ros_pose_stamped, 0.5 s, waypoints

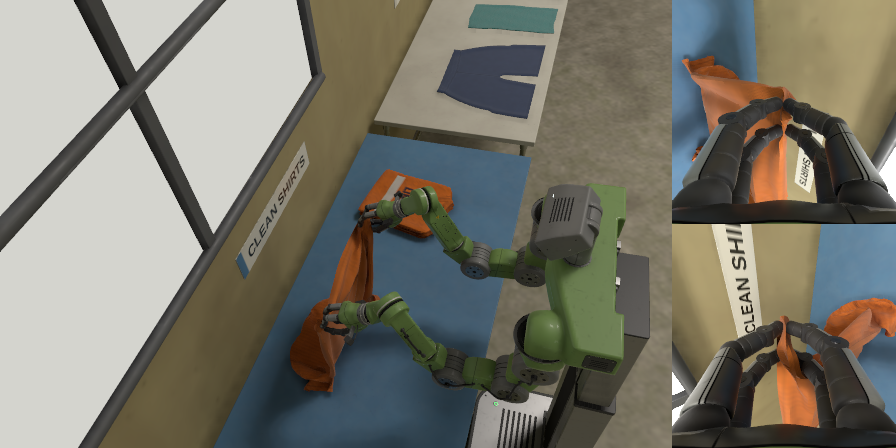R 663 -205 1268, 80 1 -59, -59 0 -80, 0, tips 19 -7 147, 18 9 148, -18 8 148, -18 -7 148. L 663 187 1270, 81 0 -59, 59 0 81, 0, tips 17 6 147, 18 -10 148, -18 -8 147, -18 8 148. Base. Camera 189 927 2710, 30 -58 -76, -94 -31 -13
right_pose: {position: {x: 0.6632, y: -0.2047, z: 1.2684}, orientation: {x: -0.631, y: 0.632, z: -0.316, w: 0.321}}
right_gripper: {position: 0.0000}
right_thumb: {thumb_x: 0.0191, thumb_y: -0.0067, thumb_z: 0.1473}
right_index: {index_x: 0.0184, index_y: 0.0090, index_z: 0.1476}
right_middle: {middle_x: -0.0184, middle_y: 0.0076, middle_z: 0.1476}
right_ring: {ring_x: -0.0184, ring_y: -0.0073, ring_z: 0.1475}
left_pose: {position: {x: 0.6625, y: 0.1874, z: 1.2704}, orientation: {x: 0.632, y: 0.630, z: 0.320, w: 0.319}}
left_gripper: {position: 0.0000}
left_thumb: {thumb_x: 0.0174, thumb_y: 0.0058, thumb_z: 0.1472}
left_index: {index_x: 0.0184, index_y: -0.0096, index_z: 0.1475}
left_middle: {middle_x: -0.0184, middle_y: -0.0079, middle_z: 0.1472}
left_ring: {ring_x: -0.0184, ring_y: 0.0081, ring_z: 0.1483}
base: {forward: 0.0000, left: 0.0000, turn_left: 0.000}

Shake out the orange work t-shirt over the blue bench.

right_pose: {position: {x: 0.6044, y: -0.2050, z: 1.2088}, orientation: {x: -0.644, y: 0.644, z: -0.291, w: 0.294}}
right_thumb: {thumb_x: 0.0183, thumb_y: 0.0292, thumb_z: 0.1214}
right_index: {index_x: 0.0184, index_y: -0.0399, index_z: 0.1077}
right_middle: {middle_x: -0.0184, middle_y: -0.0401, middle_z: 0.1070}
right_ring: {ring_x: -0.0184, ring_y: 0.0401, ring_z: 0.1070}
left_pose: {position: {x: 0.6042, y: 0.1871, z: 1.2106}, orientation: {x: 0.646, y: 0.643, z: 0.292, w: 0.291}}
left_thumb: {thumb_x: 0.0183, thumb_y: -0.0296, thumb_z: 0.1215}
left_index: {index_x: 0.0184, index_y: 0.0398, index_z: 0.1069}
left_middle: {middle_x: -0.0184, middle_y: 0.0408, middle_z: 0.1063}
left_ring: {ring_x: -0.0184, ring_y: -0.0420, ring_z: 0.1055}
base: {forward: 0.0003, left: 0.0003, turn_left: 0.000}
